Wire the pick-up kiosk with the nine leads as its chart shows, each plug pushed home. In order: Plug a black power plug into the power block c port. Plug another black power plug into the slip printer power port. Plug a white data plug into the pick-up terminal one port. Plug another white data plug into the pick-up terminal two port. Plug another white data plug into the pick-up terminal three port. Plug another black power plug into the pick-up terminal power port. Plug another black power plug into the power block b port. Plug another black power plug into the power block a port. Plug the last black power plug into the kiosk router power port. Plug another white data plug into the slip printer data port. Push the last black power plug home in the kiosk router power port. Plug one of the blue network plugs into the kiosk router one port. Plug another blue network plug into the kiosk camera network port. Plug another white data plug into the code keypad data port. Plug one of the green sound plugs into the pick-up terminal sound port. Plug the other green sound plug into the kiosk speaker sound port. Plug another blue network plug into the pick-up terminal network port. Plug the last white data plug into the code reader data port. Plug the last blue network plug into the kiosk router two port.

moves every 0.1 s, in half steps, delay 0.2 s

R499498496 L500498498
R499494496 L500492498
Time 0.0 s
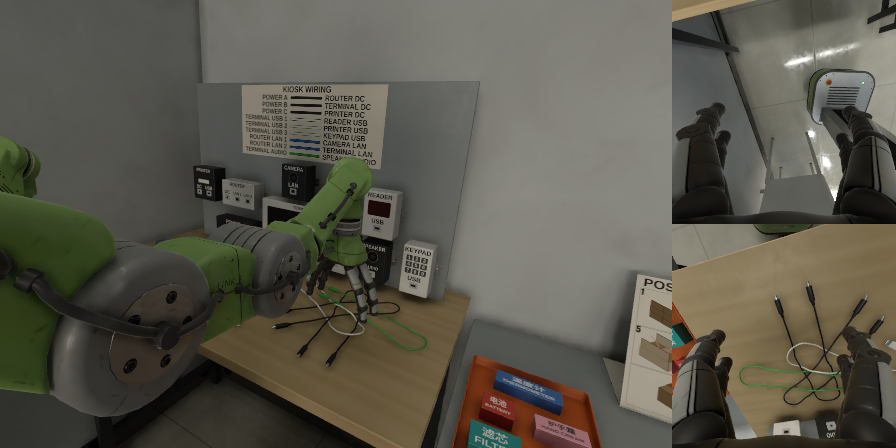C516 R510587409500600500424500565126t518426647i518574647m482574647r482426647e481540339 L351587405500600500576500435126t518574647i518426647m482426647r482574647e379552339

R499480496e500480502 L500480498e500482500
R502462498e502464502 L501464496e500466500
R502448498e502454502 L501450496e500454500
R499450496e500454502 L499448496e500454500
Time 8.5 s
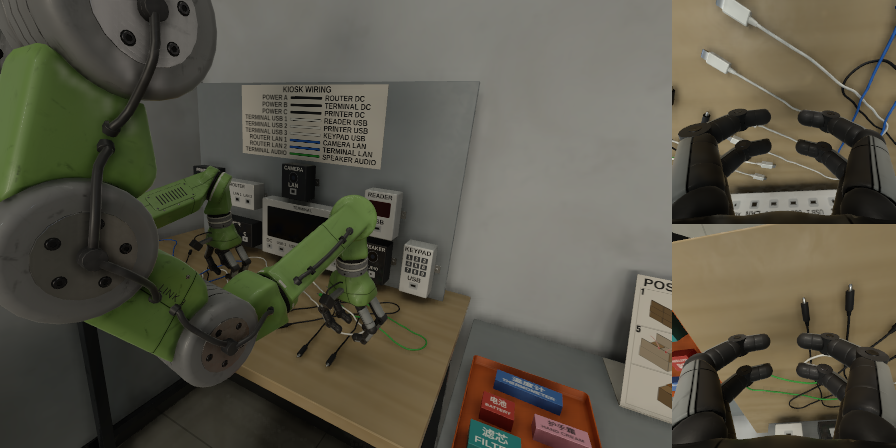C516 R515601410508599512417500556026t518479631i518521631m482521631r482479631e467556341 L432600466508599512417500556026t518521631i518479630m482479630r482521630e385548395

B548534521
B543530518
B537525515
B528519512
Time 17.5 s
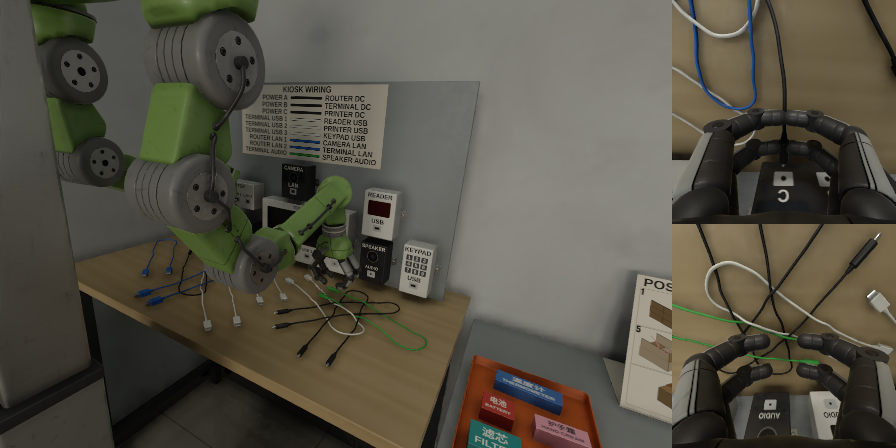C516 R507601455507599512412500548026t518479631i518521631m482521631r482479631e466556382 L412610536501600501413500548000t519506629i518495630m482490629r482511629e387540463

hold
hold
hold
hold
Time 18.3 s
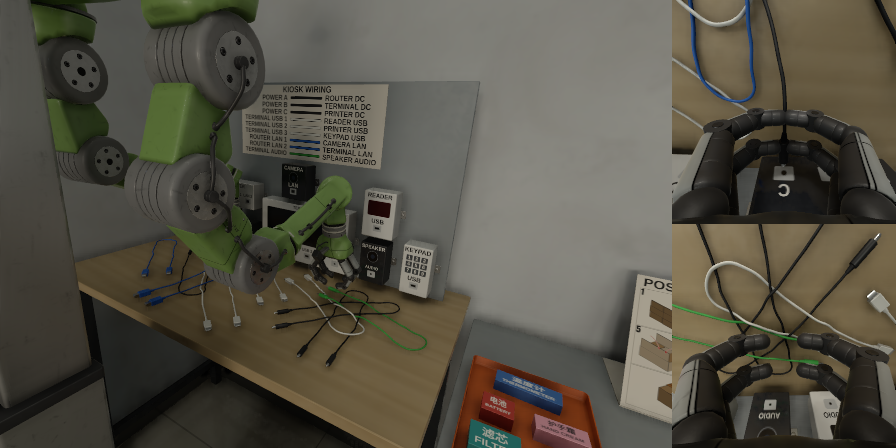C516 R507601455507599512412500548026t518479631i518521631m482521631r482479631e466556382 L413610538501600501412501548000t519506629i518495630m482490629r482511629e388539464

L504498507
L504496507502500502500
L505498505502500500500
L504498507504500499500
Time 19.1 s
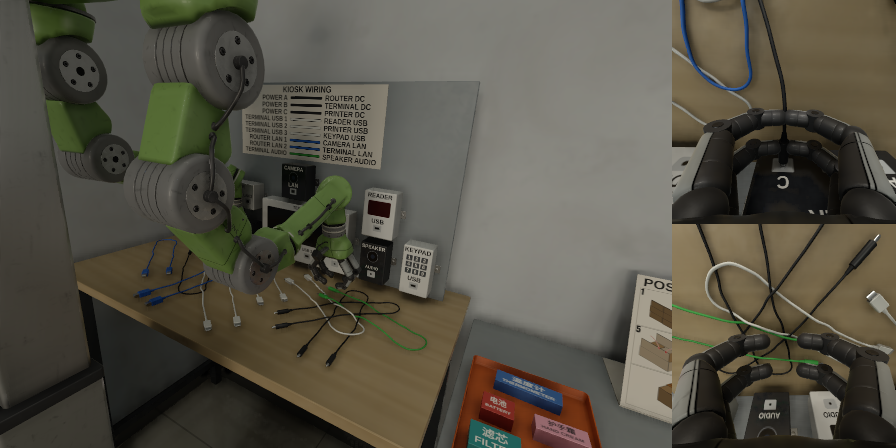C516 R507600454507599512412500548026t518479631i518521631m482521631r482479631e466556382 L414610541502600503412500548000t519506629i518495630m482490629r482511629e389539466

L508492517
L510492518
L508492519
hold
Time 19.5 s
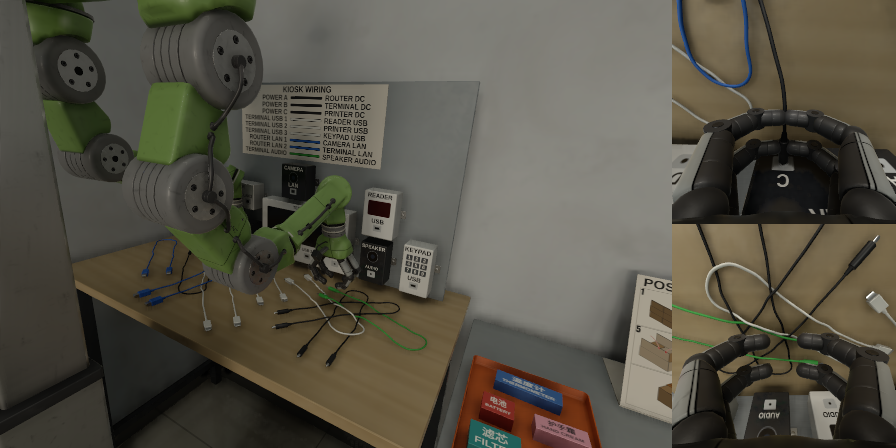C516 R507600454507599512412500548026t518479631i518521631m482521631r482479631e466556382 L415610542503600504412500548000t519506629i518495630m482490629r482511629e389538468

hold
L507492513
L507492515
L508492517
L508492519
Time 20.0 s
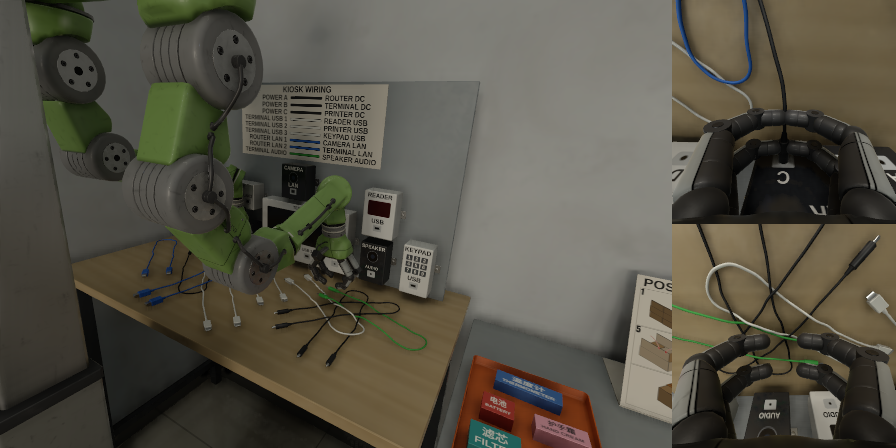C516 R507600454507599512412500548026t518479631i518521631m482521631r482479631e466556382 L415610542502600503412500548000t519506629i518495630m482490629r482511629e389538468

hold
hold
hold
L504494509t500483487i500526478m500527480r500473480
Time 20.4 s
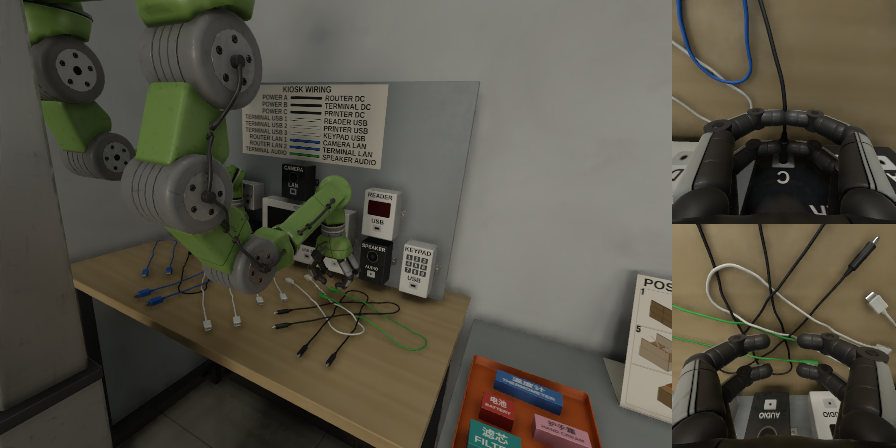C516 R507600454507599513412500548026t518479631i518521631m482521631r482479631e466556382 L415610542502600503412501548000t519506629i518495630m482490629r482511629e390537469

L500496502t500494494i500512490m500515490r500485490
L500498500t500507500i500494499m500499499r500501499
Lt500511502i500487501m500493501r500507501
Lt499511502i500486502m500491502r500508502
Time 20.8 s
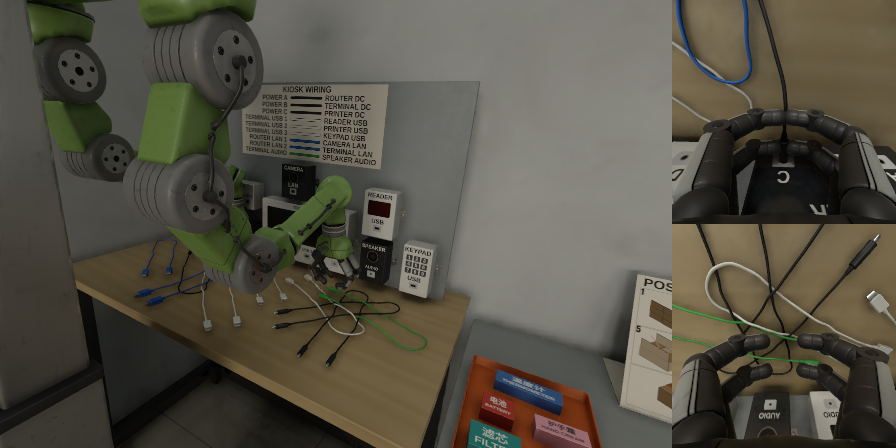C516 R507601455507599512412500548026t518479631i518521631m482521631r482479631e466556382 L415610542503600504412500548000t519508629i518495629m482490629r482511629e389538467

Li500488502m500492502r500507502
Lt500502500i500496501m500497501r500503501
L497496497r500500499
L497488495i500502500m500501500r500499500
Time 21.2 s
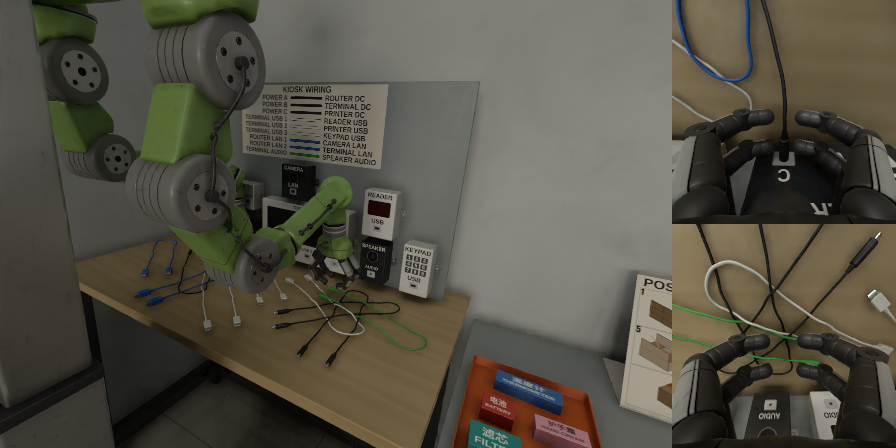C516 R507601455507599512412500548026t518479631i518521631m482521631r482479631e466556382 L416610543503600504412500548022t518519631i518481631m482481631r482519631e389538467

L496478491
L492474481
L486476473i500499500m500499500r500501500
L472482459500496500500
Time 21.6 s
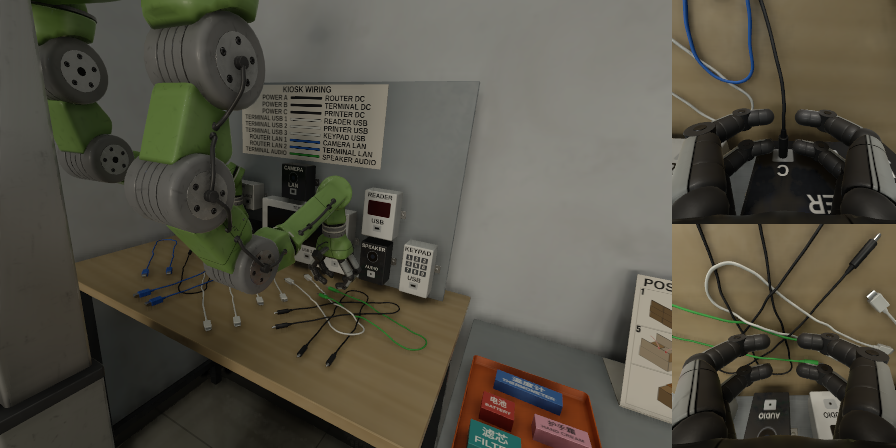C516 R507601455507599512412500548026t518479631i518521631m482521631r482479631e465556381 L414607541503600504412500548020t519518631i518482631m482482631r482518631e388539465

L456488451500488500500
L437496459500468500500
L420502475498446500500
L409506490498430500500
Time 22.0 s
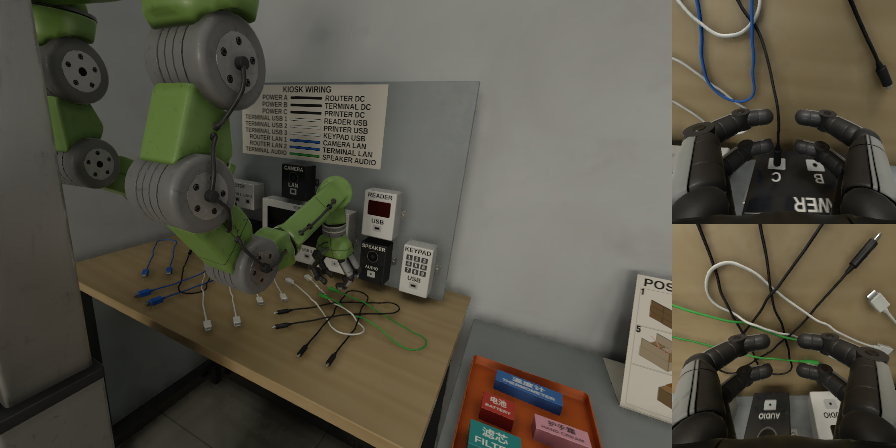C516 R507601455507599512412500548026t518479631i518521631m482521631r482479631e465556382 L406604533502600505408500538021t519518631i518481631m482481631r482519631e383543455

Re500502502 L406508501498422500500e472504494
L407510507500430500500
L412512508500446502500
L425518505500470502500
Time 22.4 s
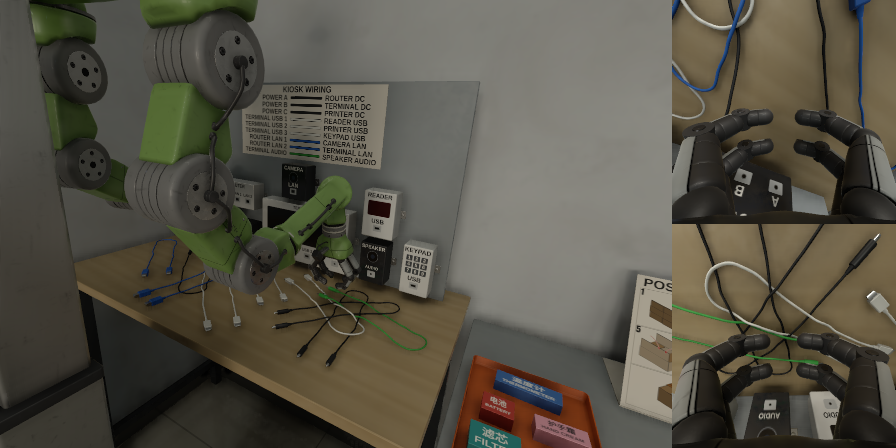C516 R507601455507599512412500548026t518479631i518521631m482521631r482479631e466557382 L386606533500600505401501487021t519518631i518481631m482481631r482519631e376545453

L441522503
L465528500
L485524499
L498514498
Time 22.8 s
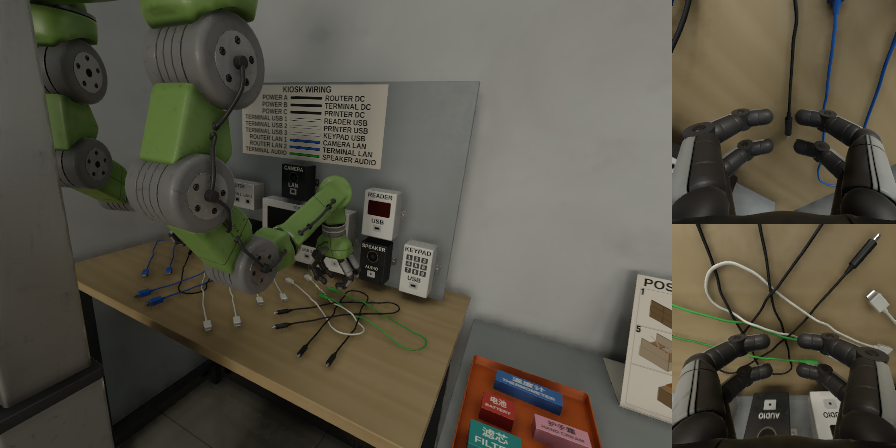C516 R507600455507599512412500548026t518479631i518521631m482521631r482479631e466557382 L374611534499600505403500474021t519518631i518481631m482481631r482519631e373546453

hold
hold
hold
hold
L501512496500498500500
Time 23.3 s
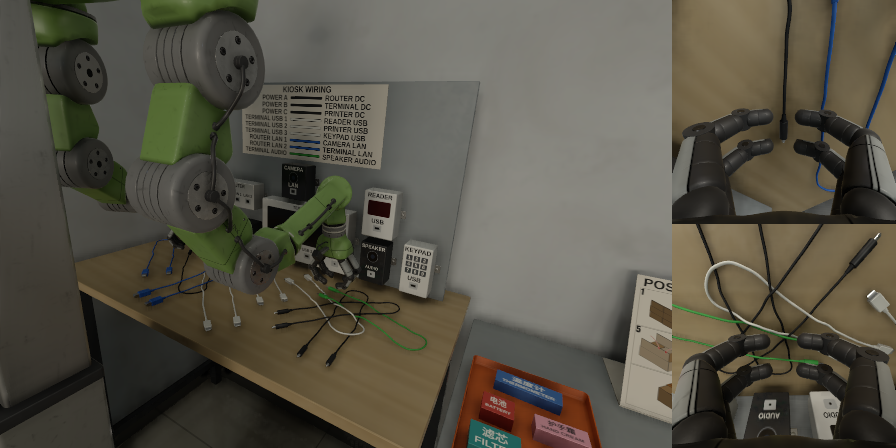C516 R507601455507599512412500548026t518479631i518521631m482521631r482479631e466557382 L373613534499600505403500474021t519518631i518481631m482481631r482519631e373547453

L501524496
L501532496
L501532496
L502528498
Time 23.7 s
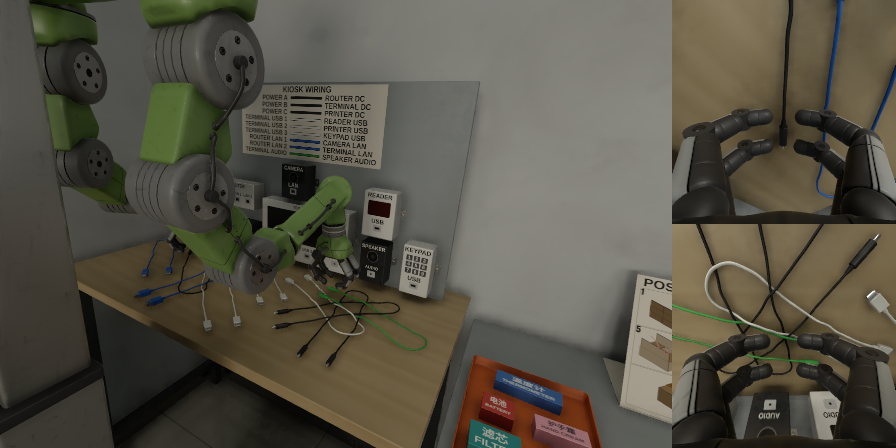C516 R507601455507599512412500548026t518479631i518521631m482521631r482479631e466557382 L373617533499600505404500474021t519518631i518481631m482481631r482519631e373548453

L500522498
L500512498
Lt500501500
hold
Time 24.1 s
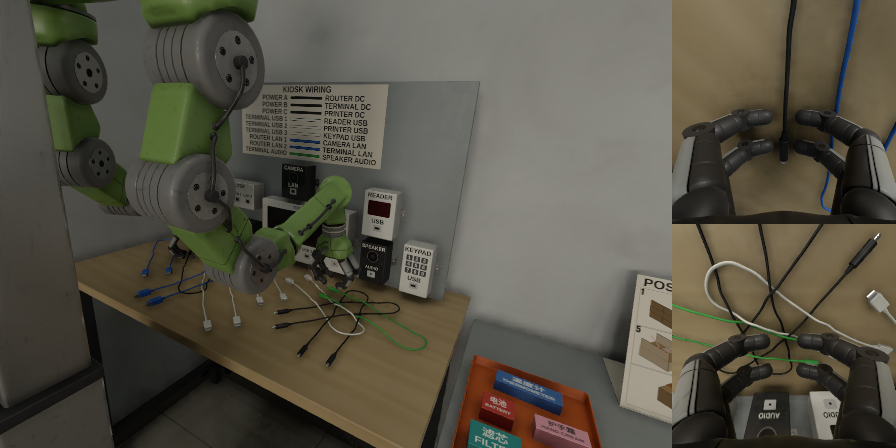C516 R507600455507599512412500548026t518479631i518521631m482521631r482479631e466556382 L373622534499600505404500474020t519518630i518482630m482481631r482519631e373549454

Lt500498501i500502501m500503500r500497500
Lt500496501i500504501m500505500r500495500
Lm500505500r500495500
Lt500497500i500505500m500505500r500495500
Lt500497500i500505500m500505500r500495500
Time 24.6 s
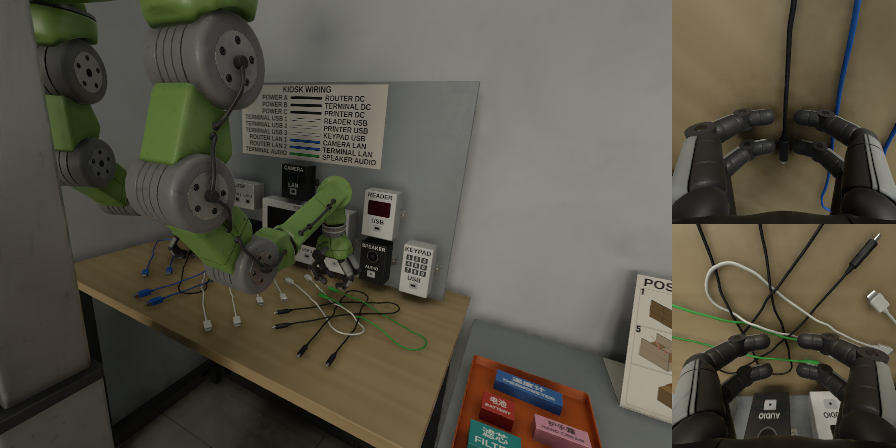C516 R507601455507599512412500548026t518479631i518521631m482521631r482479631e466557382 L373622534499600505404500474013t519514630i518485630m482486631r482515631e373549454

Li500505500m500505500r500495500
Lt500497501i500504501m500501500r500499500
Lt500497501i500504501
Lt500497500i500504500m500500499r500500499
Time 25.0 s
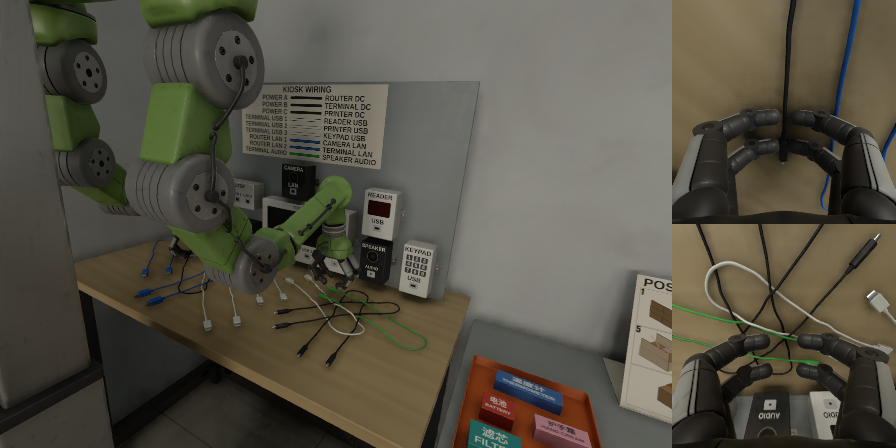C516 R507601455507599512412500548026t518479631i518521631m482521631r482479631e466557382 L373622534499600505404500474006t519512630i518490630m482488631r482512631e373549454

Lt500496500i500505500
Lt500496500i500505500
hold
Lt500501500i500501500
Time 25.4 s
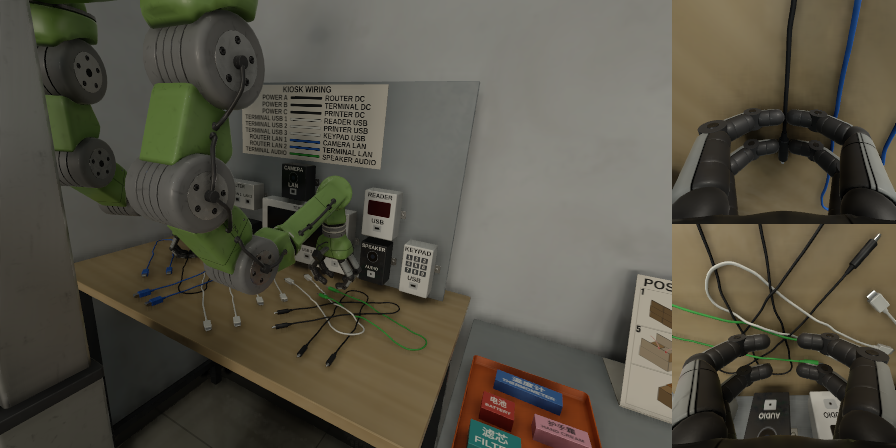C516 R507601455507599512412500548026t518479631i518521631m482521631r482479631e466557382 L374622534499600505404500474000t519508631i518492631m482487631r482513631e373549454

Lt500493494i500513491m500514492r500486492
Lt500485489i500523482m500524483r500476483
Lt500479484i500529474m500530475r500470475
Lr500471476
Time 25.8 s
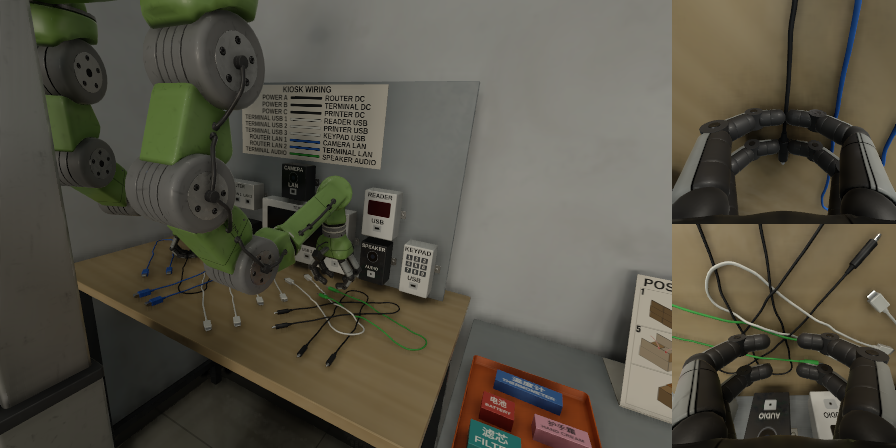C516 R507601455507599512412500548026t518479631i518521631m482521631r482479631e466557382 L373622534499600505404500474000t519508629i518494629m482489630r482511630e373549454

Li500527477
Lm500529477
hold
hold
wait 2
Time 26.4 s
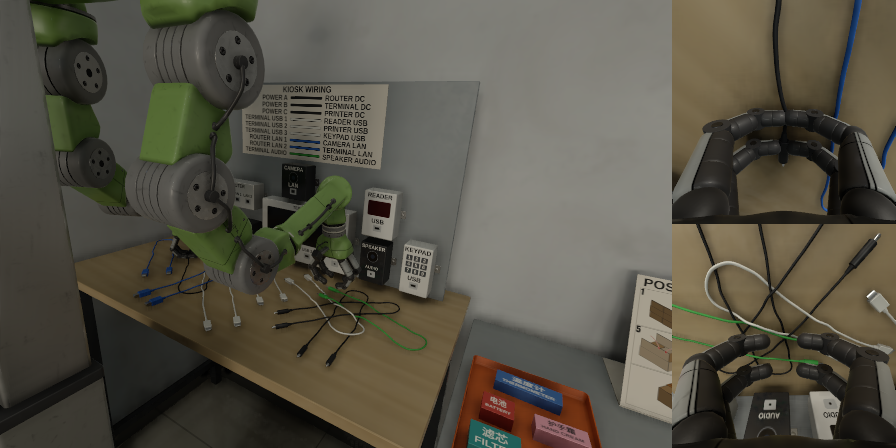C516 R507601455507599512412500548026t518479631i518521631m482521631r482479631e466557382 L373622533499600505404500474000t519506629i518495628m482490629r482510629e373549454

hold
L502498498
L502490498
L500478498
L500464498
L500456498
L500456498
L500464498
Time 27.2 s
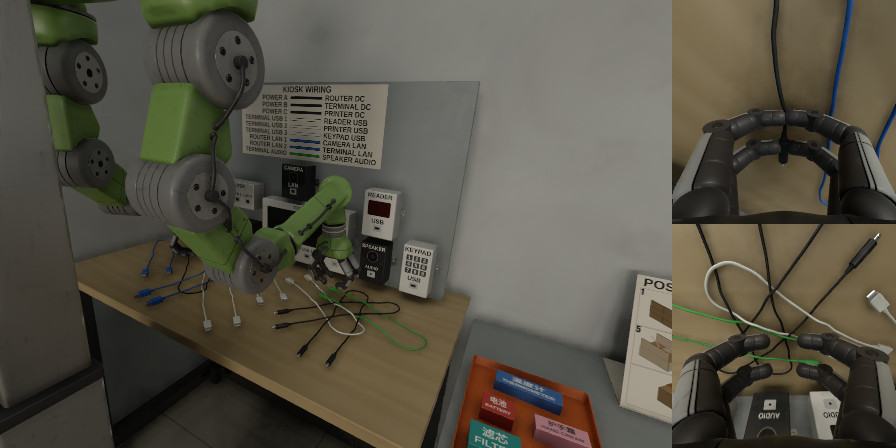C516 R507601455507599512412500548026t518479631i518521631m482521631r482479631e466557382 L373617533499600505404500474000t519506629i518495628m482490629r482510629e373548453

L500478498
hold
hold
hold
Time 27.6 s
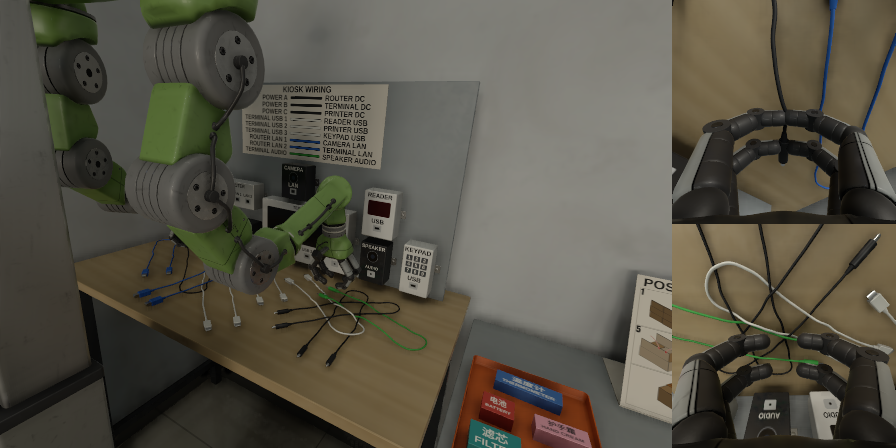C516 R507600455507599512412500548026t518479631i518521631m482521631r482479631e466557382 L373611533499600505404500474000t519506629i518495628m482490629r482510629e373547453

L495488503500504500500
L488474511500510500500
L477450524498524500500
L465432535498542500500
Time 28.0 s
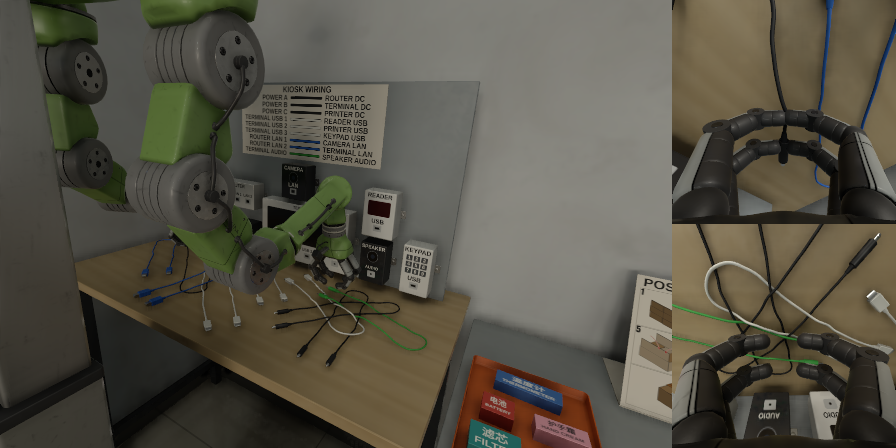C516 R507601455507599512412500548026t518479631i518521631m482521631r482479631e466557382 L372609535499600505403500477000t519506629i518495628m482490629r482510629e372546454

L455414545496560499500
L448404551496572501500
L449400557496572501500
Re500502502 L455406555496562501500e477410571
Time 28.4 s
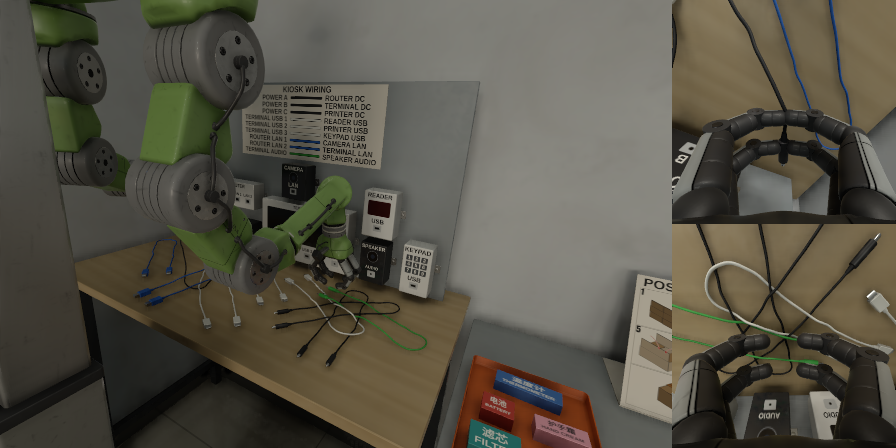C516 R507601455507599512412500548026t518479631i518521631m482521631r482479631e466557382 L364592544501600503401500517000t519506629i518495628m482490629r482510629e369535465

L467418553498542500500
L482436547498520502500
L497456550500506502500
L510470551
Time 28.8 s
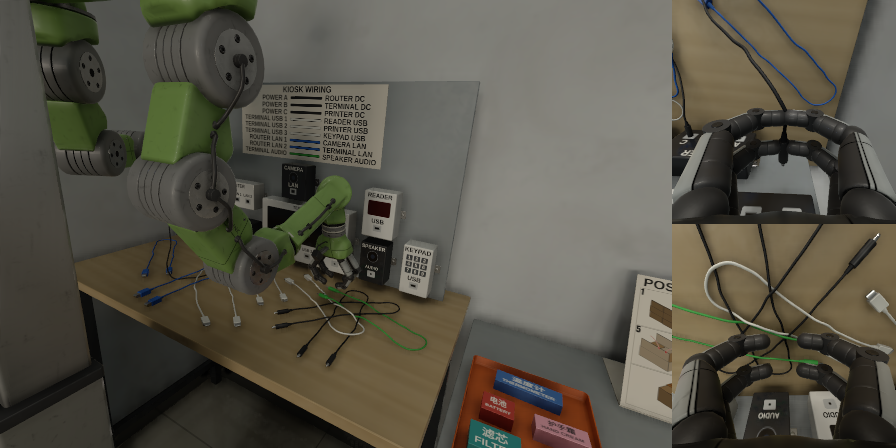C516 R507601455507599512412500548026t518479631i518521631m482521631r482479631e466557382 L356576556501600500412501547000t519506629i518495628m482490629r482510629e365518479

L516484544
L515494529
L509500514
L504498501
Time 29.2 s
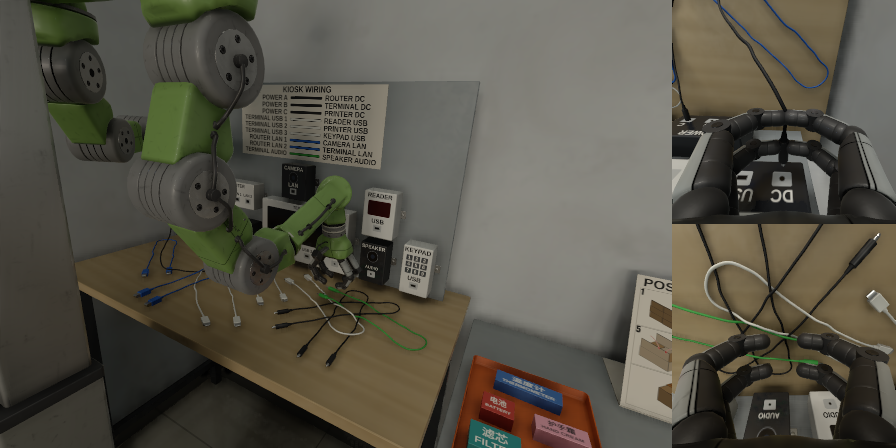C516 R507601455507599512412500548026t518479631i518521631m482521631r482479631e466557382 L359572565501600500412500547000t519506629i518495628m482490629r482510629e365511488

hold
hold
hold
hold
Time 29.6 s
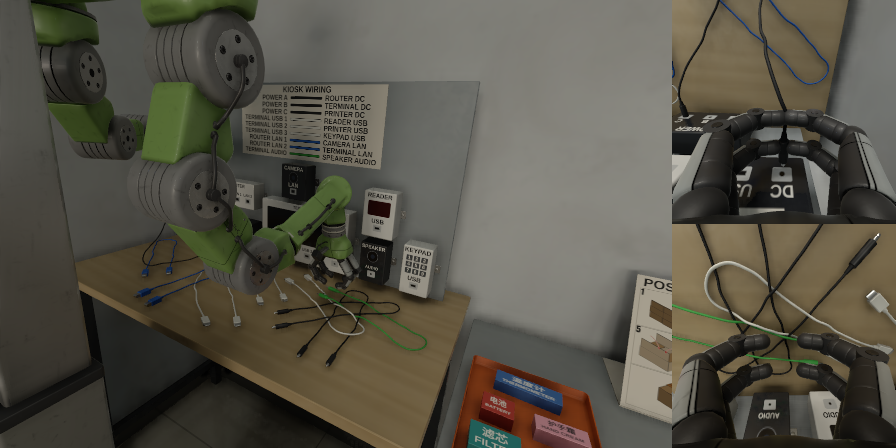C516 R507600455507599512412500548026t518479631i518521631m482521631r482479631e466557382 L359572566501600501412500547000t519506629i518495628m482490629r482510629e365511488

L503498497
hold
hold
hold
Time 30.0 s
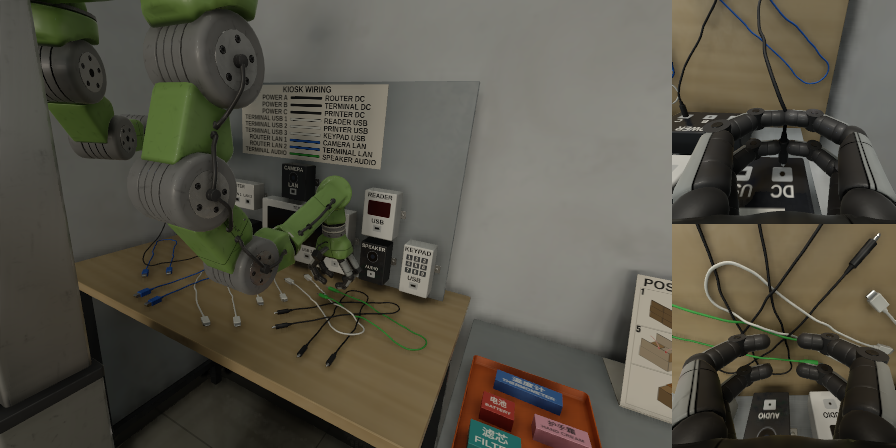C516 R507601455507599512412500548026t518479631i518521631m482521631r482479631e466557382 L359572566501600501412500547000t519506629i518495628m482490629r482510629e366511488

Re503512505 L504498501
L508498506
L510498510
L509494510
L507498505
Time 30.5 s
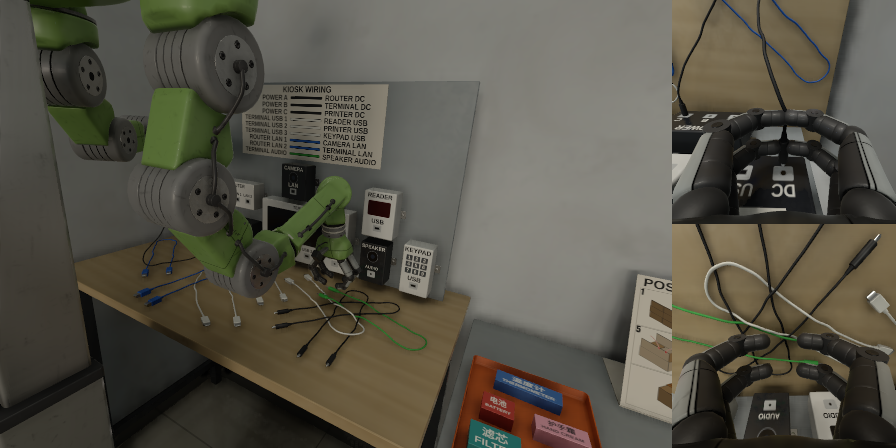C516 R507600455507599512412500548026t518479631i518521631m482521631r482479631e466558382 L360573567501600501412500547000t519506629i518495628m482490629r482510629e366511490

L505498505
L505496505
L505496505
L508496506
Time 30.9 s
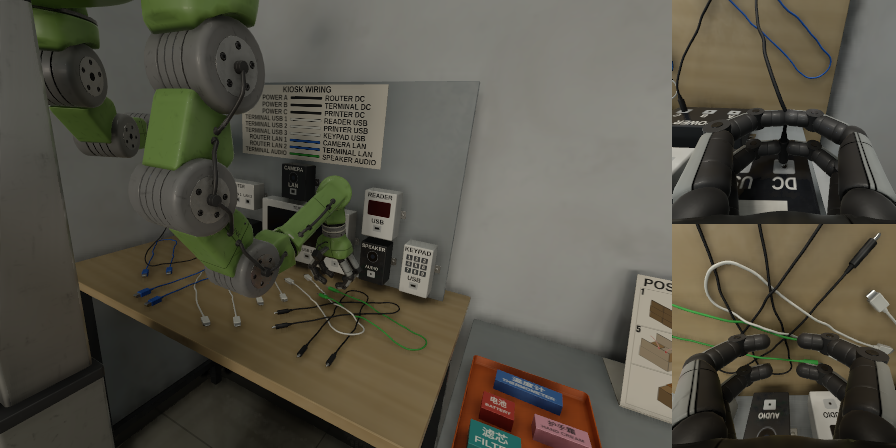C516 R507600455507599512412500548026t518479631i518521631m482521631r482479631e466558382 L361572569501600501412500547000t519506629i518495628m482490629r482510629e366509492

L508496508
L509496510
L511494512r500471477
Re500498502 L511494514e505496511
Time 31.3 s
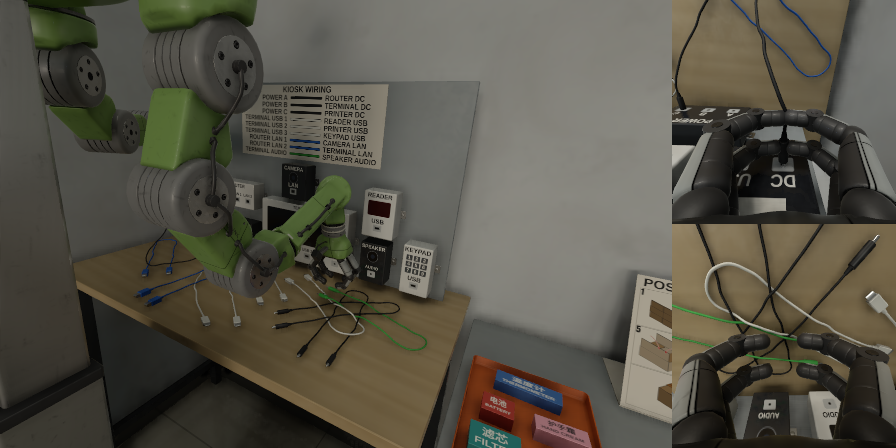C516 R506600454507599512412500548026t518479631i518521631m482521631r482479631e466558382 L362573570501600501412500547000t519506629i518495628m482490629r482510629e367508493

L511494514e504496509
L511494512e504494507
Lt499482486e503494503
hold
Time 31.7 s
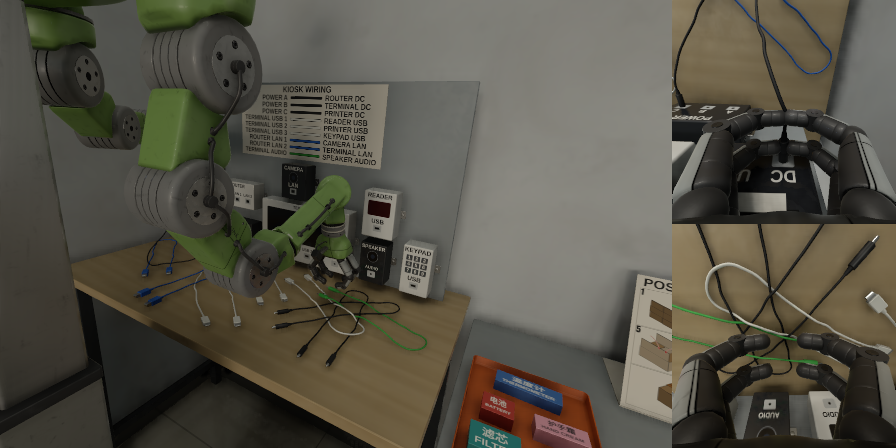C516 R506600455507599512412500548026t518479631i518521631m482521631r482479631e466558382 L362573572501600501412500547000t519506629i518495628m482490629r482510629e367508494

hold
hold
hold
hold
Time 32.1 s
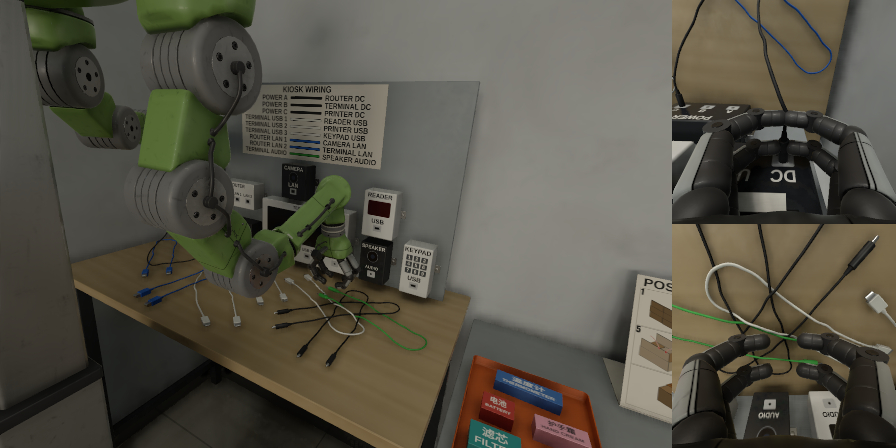C516 R506600454507599512412500548026t518479631i518521631m482521631r482479631e466558382 L362572572501600501412500547000t518505629i518496629m482490629r482510629e367508494

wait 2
R513502493498500500500t500505500i500495500m500495500r500505500 L507496503t500484488i500525480m500527480r500473480
R525504484497502503500t500506497i500491496m500491496r500509496 L503496497t500495494i500511491m500515490r500485490
R546506469493506506500t500502500i500498500m500498500r500502500 Lt500507501i500494500m500499499r500501499
R563506453487510507500t500502499i500496498m500496498r500504498 L503498497t500512502i500487502m500493501r500507501
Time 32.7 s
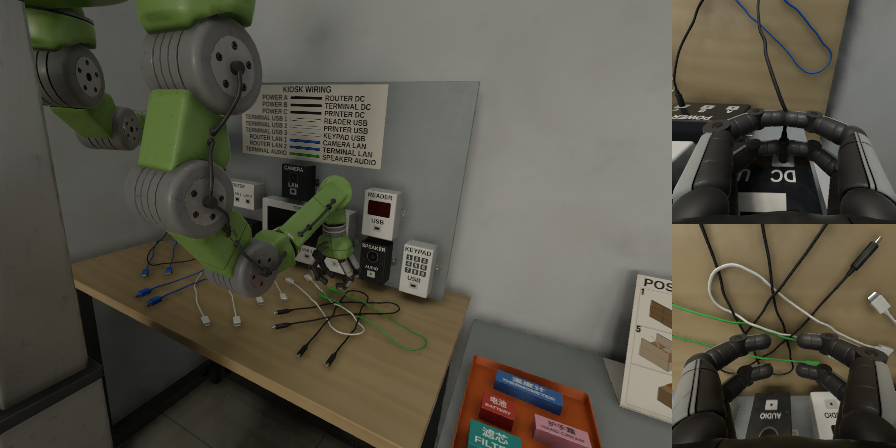C516 R509601453506599511413500549018t518483630i518517630m482517630r482483630e466558382 L362572571501600501412500547000t518506629i518496629m482490629r482511629e367509494

R580506439480514511500t500508496i500488494m500488494r500512494 Lt500513503i500484503m500491502r500508502
R589506431477516516500t500499500i500499500m500499500r500501500 L503498497i500488502m500492502r500507502
R594504427475518518500t500504498i500492497m500492497r500508497 Lt500502501i500496501m500497501r500503501
R594504427473520518500t500496503i500507504m500507504r500493504 L501494494t500499500r500499500
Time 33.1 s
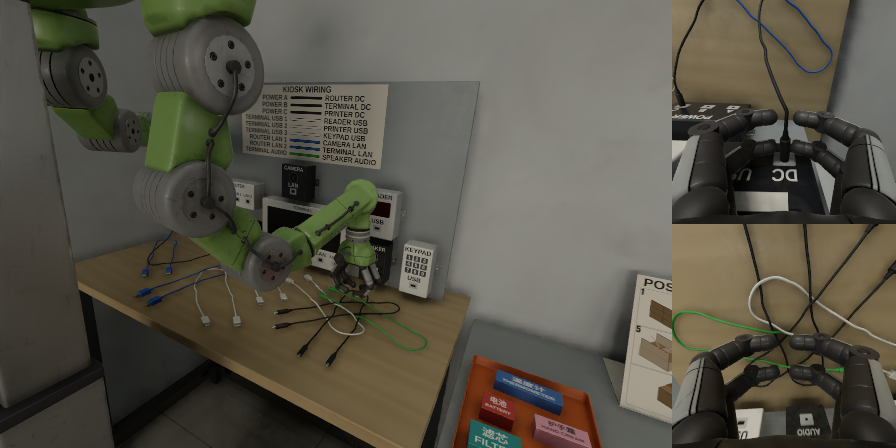C516 R524602441498600499418500557004t518488627i518509626m482509626r482491626e474555386 L363573572501600501412500547021t518519631i518482631m482482631r482518631e367509494

R594504427475518518500i500506503m500506503r500494503 L498486492i500502500m500501500r500499500
R594506427479516515500 L495478489
R583508434484512512500 L491474479
R570512445489508507500i500501501 L487476470
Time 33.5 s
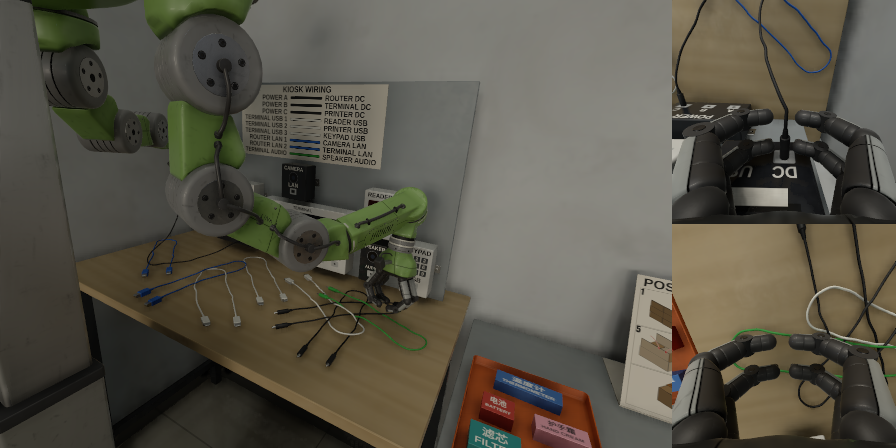C516 R543604426483597483426499567014t518485630i518515630m482515630r482485630e491547392 L362570571501600501412500547020t518518631i518482631m482482631r482518631e367509493

R557518454 L481484453
R547524463 L478496437
R528526477 L485518425500498500500
R510526490 L498536420500496500500t500498500i500503500m500503500r500497500
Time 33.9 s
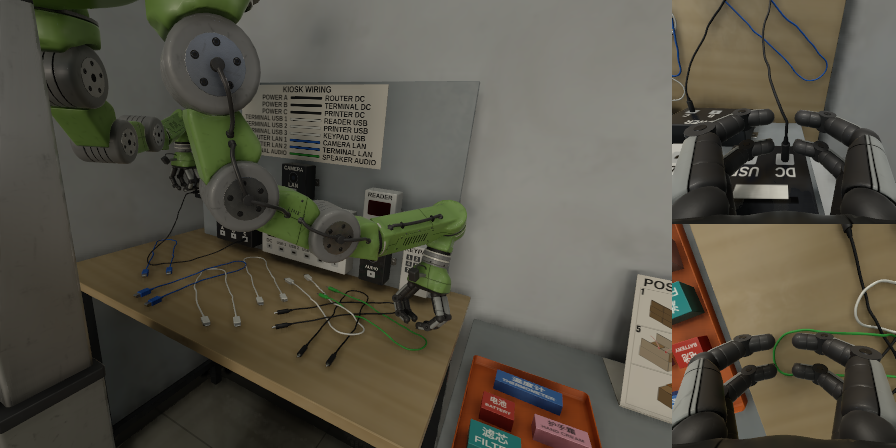C516 R556608416479595479428499570016t518484630i518516631m482516630r482484630e501544392 L359567563501600502412500547019t518518631i518482631m482482631r482518631e365514485

R502516498 L511556415498492498500t500496500i500505500m500505500r500495500
R500506500 L521568411498490498500t500496500i500505500m500505500r500495500
L527576410500490498500t500496500i500505500m500505500r500495500
L528576407500490500500t500496500i500504500m500504500r500495500
